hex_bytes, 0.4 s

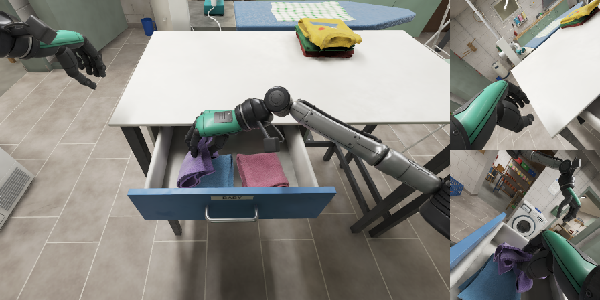R -62 406 334, -39 92 -1, -92 -39 -1, 7, tips 16 33 125, 20 56 126, 5 54 125, -12 50 120, -27 51 109. L -299 270 448, 11 97 20, -20 21 -96, 22, tips 15 -28 125, 21 -65 125, 4 -66 125, -13 -66 122, -27 -69 109. Base. Head 0 42. Camera 1284, 0 76 65, 100 0 0

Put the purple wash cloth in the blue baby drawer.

80F67682677C7F97FBFFF800800800800800800800800800800800800800800800800800800800800800C48800800800800800800800800800800800800800800800800800800800800
